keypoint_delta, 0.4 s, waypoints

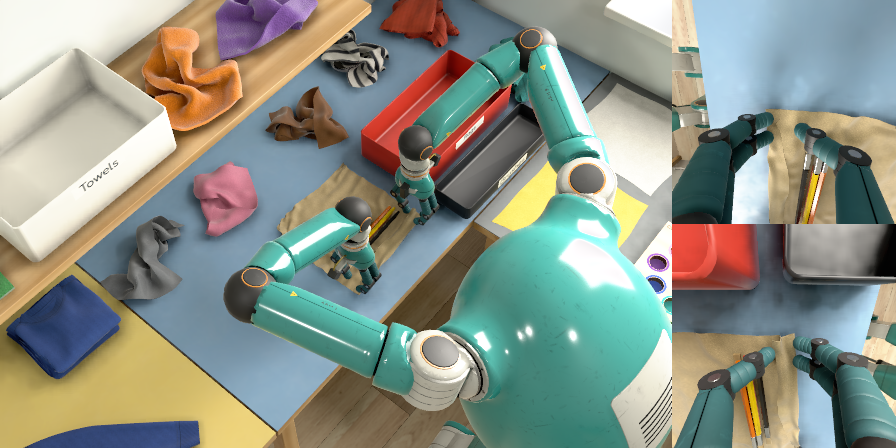R 113 1587 1131, 1 100 -1, 79 -2 -61, 19, tips 0 -19 145, 12 18 146, -12 17 146. L -19 1588 962, 0 100 0, -79 0 61, 22, tips 0 20 146, 12 -19 147, -12 -19 146. Base. Camera 1614, -3 82 57, 100 4 0

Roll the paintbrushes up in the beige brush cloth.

R501509499502499499495500504t500499500i500500500m500500500 L500508500497501503504501498t500500500i500500500m500500500
